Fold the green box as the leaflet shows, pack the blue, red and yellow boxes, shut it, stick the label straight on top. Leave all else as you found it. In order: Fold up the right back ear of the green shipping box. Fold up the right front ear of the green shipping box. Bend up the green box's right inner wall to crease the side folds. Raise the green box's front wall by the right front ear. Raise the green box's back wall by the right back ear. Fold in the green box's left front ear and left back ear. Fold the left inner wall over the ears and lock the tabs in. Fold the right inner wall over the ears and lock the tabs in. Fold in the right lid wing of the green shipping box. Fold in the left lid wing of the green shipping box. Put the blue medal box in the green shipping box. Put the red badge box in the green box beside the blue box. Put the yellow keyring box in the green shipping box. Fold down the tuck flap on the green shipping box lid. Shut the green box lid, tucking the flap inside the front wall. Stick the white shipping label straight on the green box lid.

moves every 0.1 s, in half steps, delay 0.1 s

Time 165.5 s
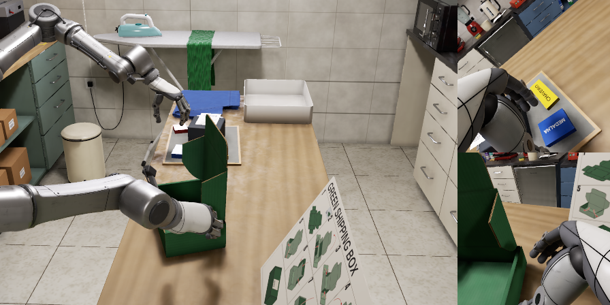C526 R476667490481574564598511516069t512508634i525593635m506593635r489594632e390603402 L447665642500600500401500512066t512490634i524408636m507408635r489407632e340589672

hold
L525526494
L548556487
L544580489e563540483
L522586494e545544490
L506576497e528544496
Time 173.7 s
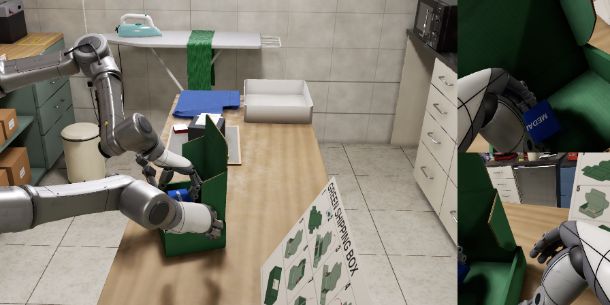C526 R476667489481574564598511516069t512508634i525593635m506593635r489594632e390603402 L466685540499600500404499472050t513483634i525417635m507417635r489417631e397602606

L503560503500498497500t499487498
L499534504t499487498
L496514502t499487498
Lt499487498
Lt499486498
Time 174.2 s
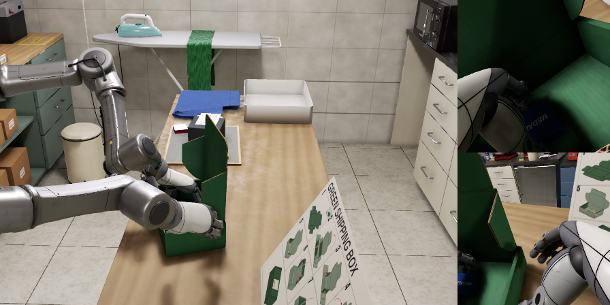C526 R476667489481574564598511516069t512508634i525593635m506593635r489594632e390603402 L467694540500600500404500471050t513483634i525417635m507417635r489417631e399609605

Lt499486498
Lt499487498
Lt499487498
Lt499487498
L494498503t499487498
Lt499487498
Lt499487498
Lt499487498
Lt499487498
Lt500493500i500503500m500502500r500501500
Lt500499500i500501500m500501500r500501500
Lt500501500i500499500m500499500r500499500
hold
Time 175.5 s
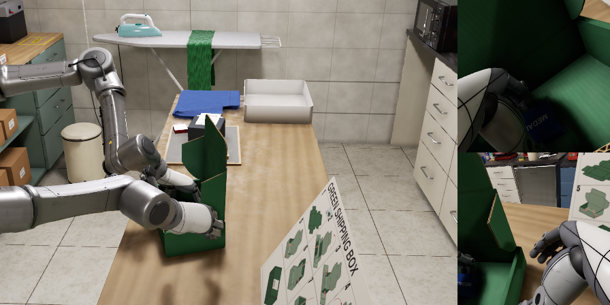C526 R476667489481574564598511516069t512508634i525593635m506593635r489594632e390603402 L466694540500600500404500471053t513486634i525416635m507416635r489416631e399609605

Lt500501500i500499500m500498500r500498500
Li500498500r500498500
Lt499504500i500495500m500494500r500495500
Lt499507500i500491500m500489500r500491500
Lt499506500m500488500r500491500
Lm500490499
Lt500501500r500498500
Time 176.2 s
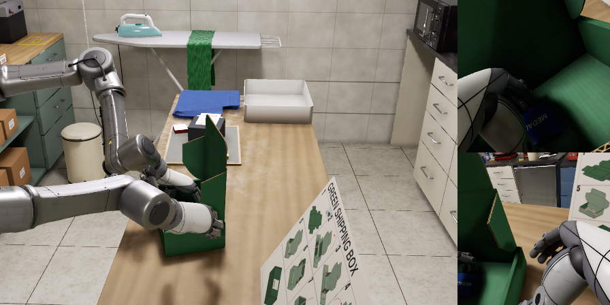C526 R476667489481574564598511516069t512508634i525593635m506593635r489594632e390603402 L466694540500600500404500471070t512492634i525407635m507405635r489406632e399609605

Lm500499500
Lm500504501
hold
L499494501m500504500
L499488501m500503500
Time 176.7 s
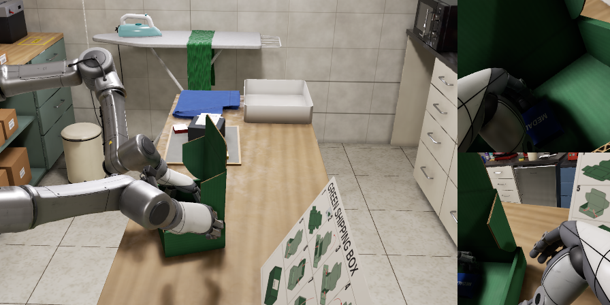C526 R476667489481574564598511516069t512508634i525593635m506593635r489594632e390603402 L466694540500600500404500471071t512493634i525406635m507404636r489405632e399609605

L499468501m500501500
L496444502e494462500
L482424499
L457414493
L435416499
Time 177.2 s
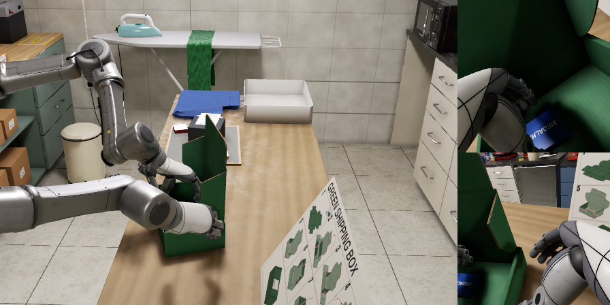C526 R476667489481574564598511516069t512508634i525593635m506593635r489594632e390603402 L464682540501600500404501471070t512493634i525406635m507406635r489405632e396598607

L425422515e473434535
L420438537
L421456560500502503500
L426474578
L432482589e453480585
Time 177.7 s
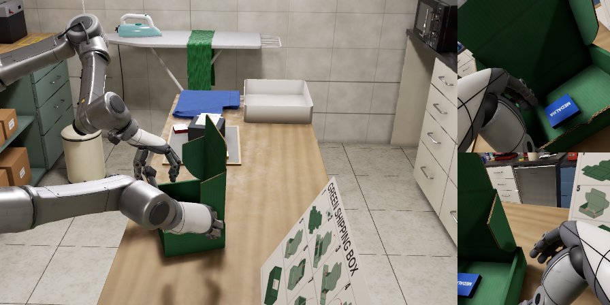C526 R476667489481574564598511516069t512508634i525593635m506593635r489594632e390603403 L445666548501600500404501472070t512493634i525406635m507406635r489405632e387585624

L443488598e446484586
L457490603e441492588
L473494607e439500588
L487494612501502501500e436504582
L497494613e433508577
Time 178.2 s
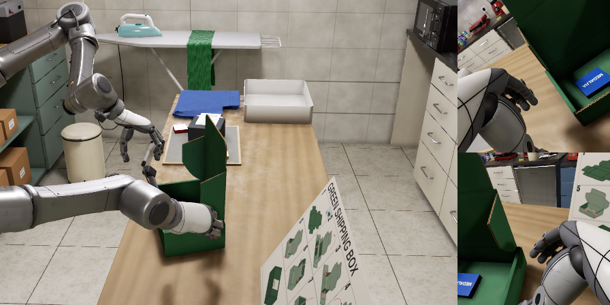C526 R476667489481574564598511516069t512508634i525593635m506593635r489594632e390603402 L434663575500600499404500473070t512493634i525406635m507406635r489405632e371583647

L500496613e431510570
L501494612e432510563
L501494612e432510557
L501496612e433510550
L501496612500500500500e435510543
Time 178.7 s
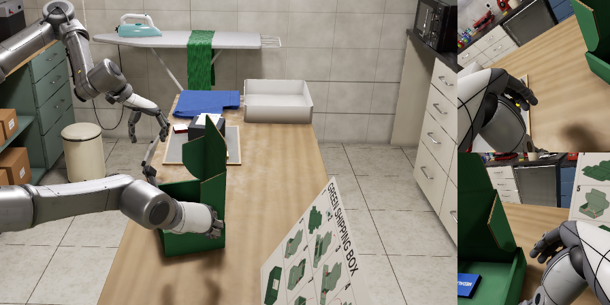C526 R476667489481574564598511516069t512508634i525593635m506593635r489594632e390603402 L435662604500600500404500473070t512493634i525406635m507406635r489405632e352585665

L501496609e437508537
L501498609e443510531
L503500610501502499500e450512527
L501502612e454510522
L501502609
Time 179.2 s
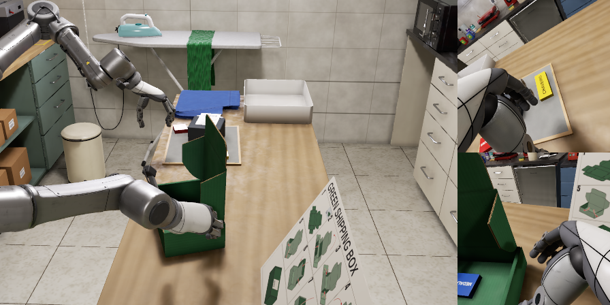C526 R476667490481574564598511516069t512508634i525593635m506593635r489594632e390603402 L437662634500600500403500475070t512493634i525406635m507406635r489405632e336587673

L501502609500500500500
L501504609
L503506610
L503504610e487504505
L501504609501500499500e496502502
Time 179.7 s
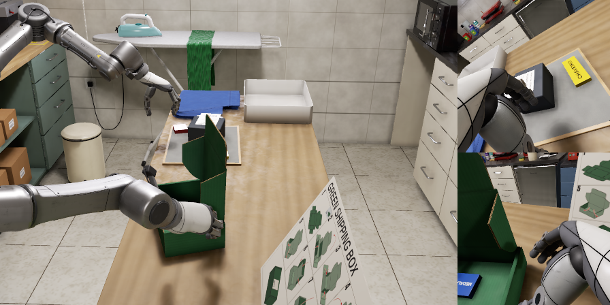C526 R476667490481574564598511516069t512508634i525593635m506593635r489594632e390603402 L438663663500600499403499475070t512493634i525406635m507406635r489405632e328590676

L501502609
L501504609
L501502583
L498500540
L499498507
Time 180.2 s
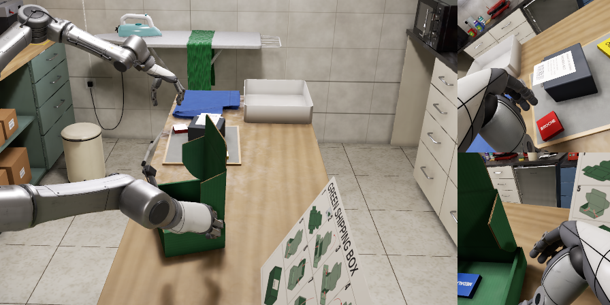C526 R476667490481574564598511516069t512508634i525593635m506593635r489594632e390603402 L439665689500600499403500475070t512493634i525406635m507406635r489405632e328592677

hold
hold
L499498499500502500500
L503502500t500499500r500501500
L528522508500500500500
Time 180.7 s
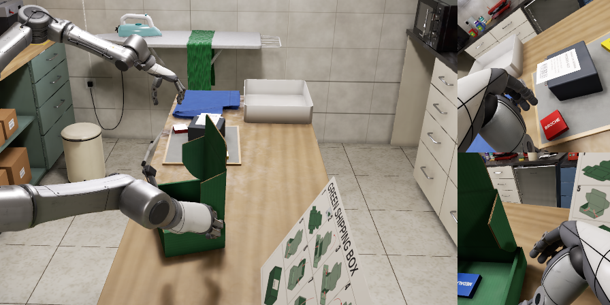C526 R476667490481574564598511516069t512508634i525593635m506593635r489594632e390603402 L439665689500600500403500476070t512493634i525406635m507406635r489405632e329592677

L554546513
L551570510e573532484
L530586506e555538489
L509588503e537544496
L499580501e527542498
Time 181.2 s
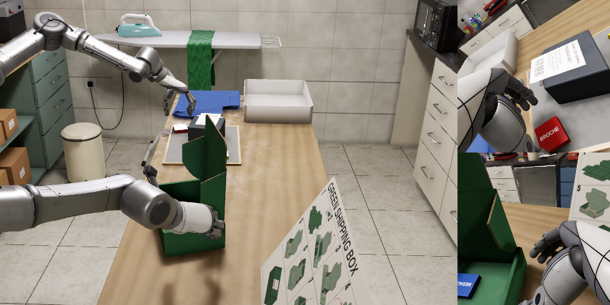C526 R476667490481574564598511516069t512508634i525593635m506593635r489594632e390603402 L449681691499600499403499476069t512492634i525406635m507406635r489406632e342600674

L497558500e523530497
L497536497
L499514499
L497504500
hold
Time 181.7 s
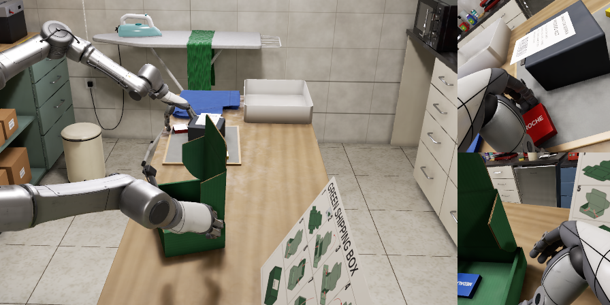C526 R476667490481574564598511516069t512508634i525593635m506593635r489594632e390603402 L450693692500600500403500476069t512492634i525406635m507406635r489406632e345604674

hold
Lm500501500
L497498497
hold
hold
hold
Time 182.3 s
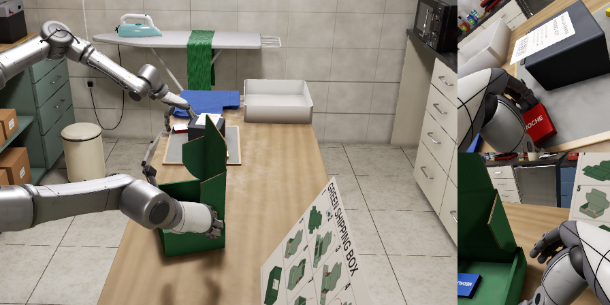C526 R476667490481574564598511516069t512508634i525593635m506593635r489594632e390603402 L449693691500600500403500476069t512492634i525406635m507406635r489406632e344604674

Lt501496500i500504500m500504500r500503500
Lt501495500i500505500m500505500r500505500
Lt501495500i500505500m500505500
Lt501495500i500505500m500505500r500505500
Lt501496500i500505500m500505500r500505500
Lt501496500i500505500m500505500r500505500
Lt501496500i500505500m500505500r500505500
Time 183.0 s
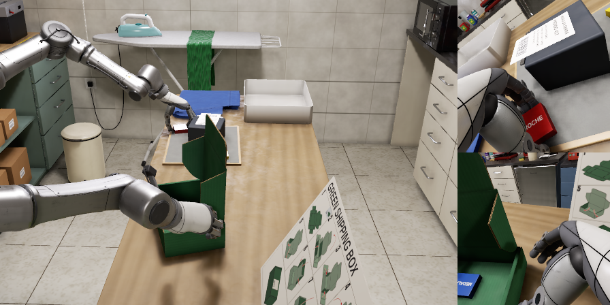C526 R476667490481574564598511516069t512508634i525593635m506593635r489594632e390603402 L449693691500600500403500476054t513484634i525415635m507414635r489414632e345604674

Li500505500m500505500r500505500
Lt501496500i500505500m500505500r500505500
Lt500501500i501500500m500505500r500505500
Lt500499500i500501500m500501500r500501500
Lt500494499i500503499m500501499r500501500
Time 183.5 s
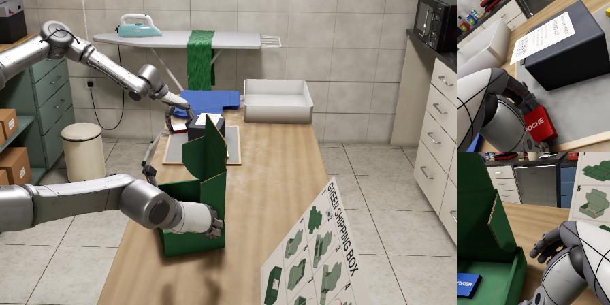C526 R476667490481574564598511516069t512508634i525593635m506593635r489594632e390603402 L449693691500600500403500476047t513483634i525420635m507419635r489420632e345604674

Lt501487499i499506499m500501499r500502499
Lt501485498i499507499m500503499
Lt501486498
Lt501486498i500508499m500504499
Lt501487498r500502500
Lt501487498
Lt501487498i499507499
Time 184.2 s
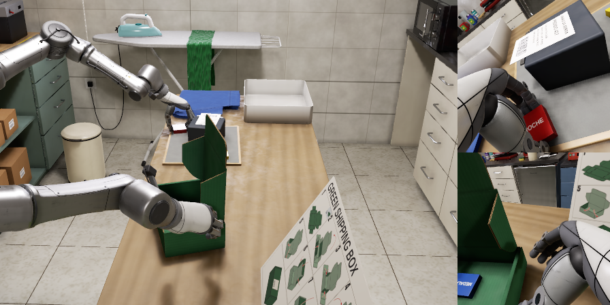C526 R476667490481574564598511516069t512508634i525593635m506593635r489594632e390603402 L449693691500600500403500476045t513481634i525420635m507419635r489419632e345604674

Lt501487498
Lt501487498
Lt501487498
L499496499t501487498
L499490499t500487498
L499464499t500487498
L497426497t500487498
L496398493t500487498
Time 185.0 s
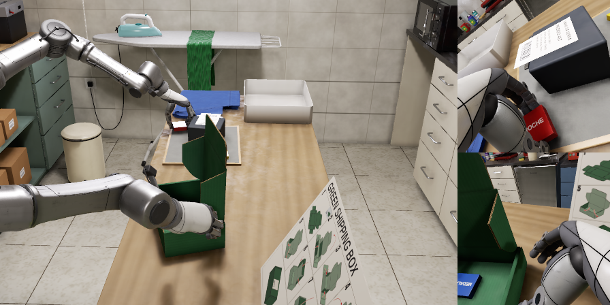C526 R476667490481574564598511516069t512508634i525593635m506593635r489594632e390603402 L450685692500600500403500475045t513481634i525420635m507419635r489419632e343601675

L495390487t500487498e486454495
L493404466t500487498e487456493
L491430434t500487498e486464495
L489458410t500487498e490476496
L486478398500498500500t500487498e496484496
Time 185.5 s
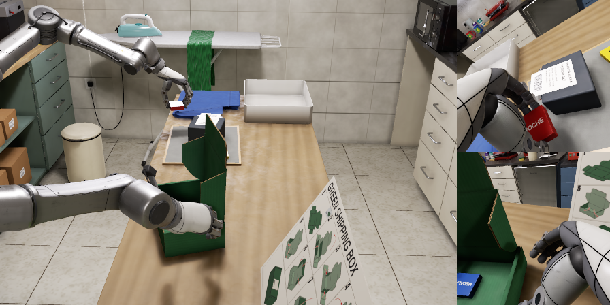C526 R476667490481574564598511516069t512508634i525593635m506593635r489594632e390603402 L448664679500600500403500475045t513481634i525420635m507419635r489419632e336590674

L486490393t500487498e501490496
L487494391t500487498e511492494
L487494391t500487498e517492491
L486494393499500501500t500487498e522492488
L486494393t500487498e527492487
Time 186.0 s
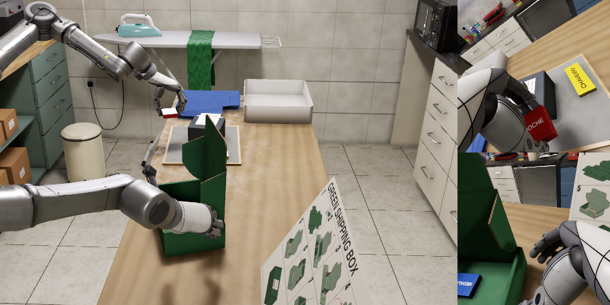C526 R476667490481574564598511516069t512508634i525593635m506593635r489594632e390603402 L444662651500600500403501474045t513481634i525420635m507419635r489419632e337588673

L486492393t500487498e532490484
L486494393t500487498
L485494394t500487498
L486498393t500487498
L486500393500498500500t500487498e556490467
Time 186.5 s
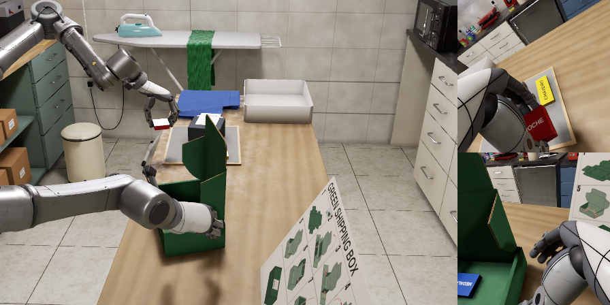C526 R476667490481574564598511516069t512508634i525593635m506593635r489594632e390603402 L441661622500600500403500474045t513481634i525420635m507419635r489419632e346586668

L486502393t500487498e560488460
L485502394t500487498e561488456
L485502394t500487498
L486502396499500501500t500487498
L485504394t500487498
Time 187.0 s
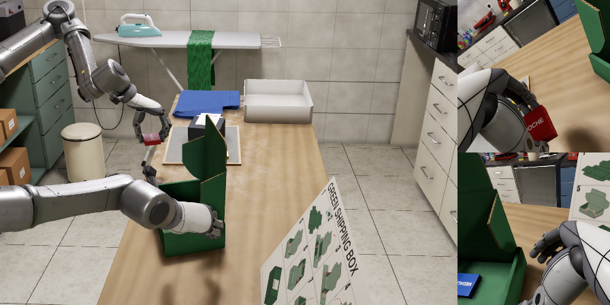C526 R476667490481574564598511516069t512508634i525593635m506593635r489594632e390603402 L437662594500600500404500473045t513481634i525420635m507419635r489419632e362583656

L486502393t500487498e566492433
L489502393t500487498e565490426
L490502394t500487498e563494422
L503504398t500487498e563502416
L522508402t499487498e561508412
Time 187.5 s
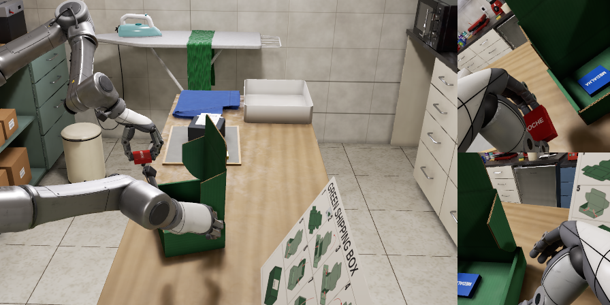C526 R476667489481574564598511516069t512508634i525593635m506593635r489594632e390603402 L435663565500600500404500473045t513481634i525420635m507419635r489419632e378581636

L543510408t499487498e559516409
L557512417499498499500t499487498e553522412
L566512422t499487498e547528415
L569512425t499487498e543532414
L570512426t499487498e537534414
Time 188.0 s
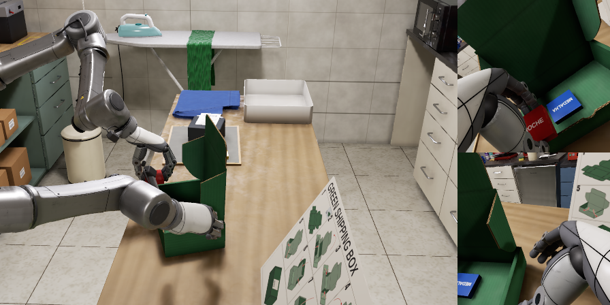C526 R476667489481574564598511516069t512508634i525593635m506593635r489594632e390603403 L451667542499600500404499472045t513481634i525420635m507419635r489419632e391586613

L569514425t499487498e534538409
L566516422t499487498m500503500e529540406
L564518421t499487498
L548514438t499487498
L522506471t499487498
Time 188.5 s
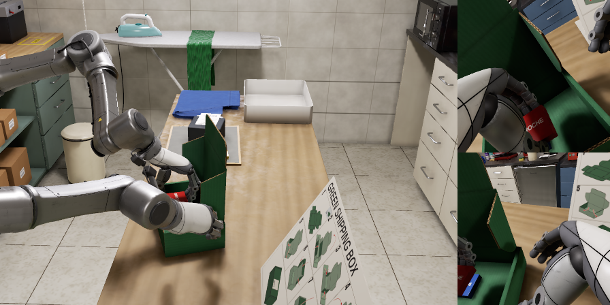C526 R476667489481574564598511516069t512508634i525593635m506593635r489594632e390603402 L467672521499600500404499472045t513481634i525420635m507419636r489419632e398596589

Lt499487498r500503499
Lt499487498
Lt499487498
Lt499487498r500502500
Lt499487498
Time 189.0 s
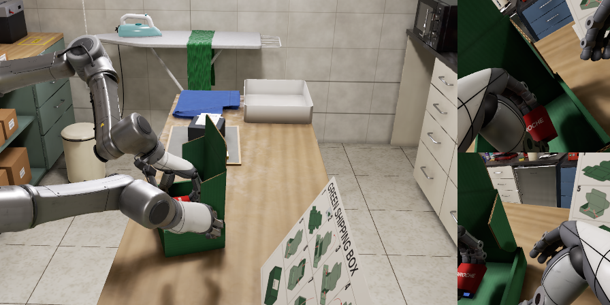C526 R476667489481574564598511516069t512508634i525593635m506593635r489594632e390603403 L468672521500600500404500472045t513481634i525420635m507419636r489420631e398596588

L500496503t499487498
Lt499487498
Lt499487498
Lt499487498
Lt499487498
L499504501t499487498
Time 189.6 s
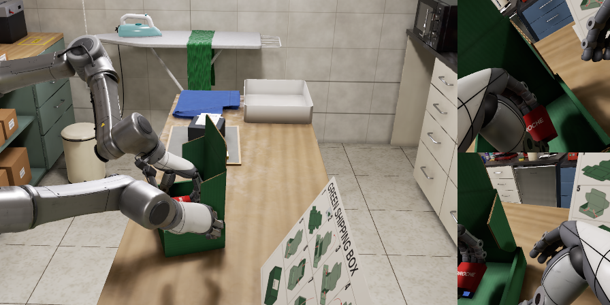C526 R476667489481574564598511516069t512508634i525593635m506593635r489594632e390603403 L468672521500600500404500472045t513481634i525420635m507419636r489419632e398596589

L507538504t499487498
L516574507t499487498
L516590507t499487498e512566481
L510584507t499487498e508556483
L503558503t499487498m500504499
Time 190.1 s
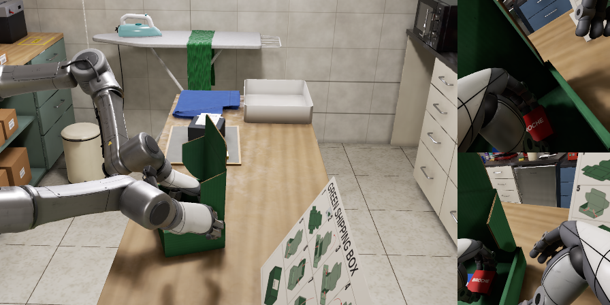C526 R476667489481574564598511516069t512508634i525593635m506593635r489594632e390603403 L472690522500600500404500472045t513481634i525420635m507419636r489419632e400608586

L497534503t499487498
L496514502t499487498
Lt499487498
Lt498487498i500507499
Lt498487498
Lt499490498i500505499m500502499
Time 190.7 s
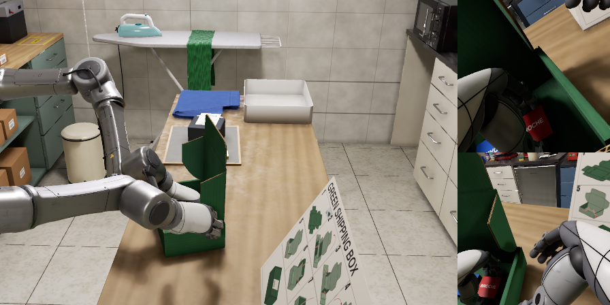C526 R476667489481574564598511516069t512508634i525593635m506593635r489594632e390603403 L472694522500600500404500472046t513482634i525420635m507420635r489420632e400611586

Lt500497500i500502500m500501500r500501500
Lt500501500i499500500m500499500r500499500
Li500499500
Li500499500m500499500r500498500
Lt500501500i500498500m500498500
Lt500503500i500496500m500496500r500497500
Lt499507500i500491500m500491500r500492500
Lt499507500i500488500m500488500r500491500
Lt499504500i499489500m500488500
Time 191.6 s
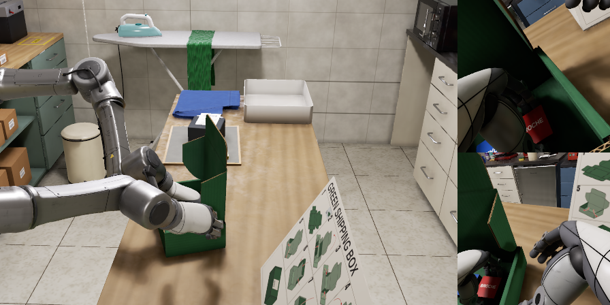C526 R476667489481574564598511516069t512508634i525593635m506593635r489594632e390603403 L472694522500600500404500472062t512489634i525411636m507411635r489411632e400611586

Lt500501500i500496500
Li500501500
Li500503500m499498500
Lm499500500
hold
L497490503m500502500
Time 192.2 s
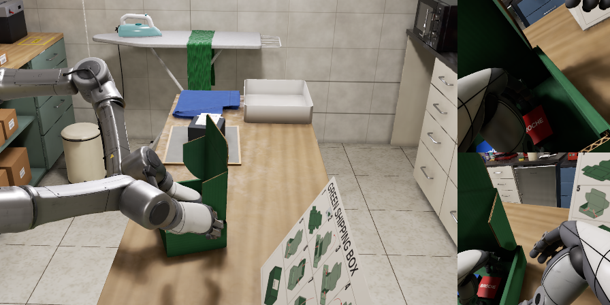C526 R476667489481574564598511516069t512508634i525593635m506593635r489594632e390603403 L472694522500600500404500472068t512490634i525408635m506404635r489408632e400611586

L497480503m500503500
L497456500m500503500
L492436503m500503500
L469428523e492446531
L447432547e486436558
